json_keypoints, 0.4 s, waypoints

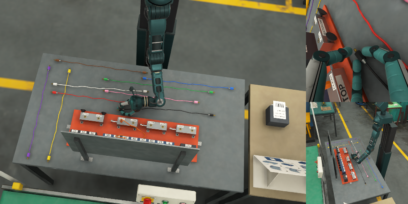R 395 -141 20, 17 -77 -62, -14 60 -79, 22, tips 0 -19 153, 17 10 152, -17 10 152. Base. Camera 1124 29 1927, -39 1 -92, -13 99 6
{"arm": {"points": [374.2, -48.8, 94.6, 397.5, -153.6, 37.0, 391.8, -128.1, 3.8], "thumb": [0.0, -19.4, 152.5], "index": [17.1, 9.9, 152.4], "middle": [-16.6, 9.6, 152.3]}, "base": [0.0, 0.0, 0.000]}

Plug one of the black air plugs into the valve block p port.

{"arm": {"points": [374.4, -48.9, 94.5, 397.1, -151.0, 33.4, 392.7, -130.9, 7.2], "thumb": [0.0, -11.5, 152.5], "index": [14.6, 9.0, 152.6], "middle": [-16.0, 8.7, 152.5]}}
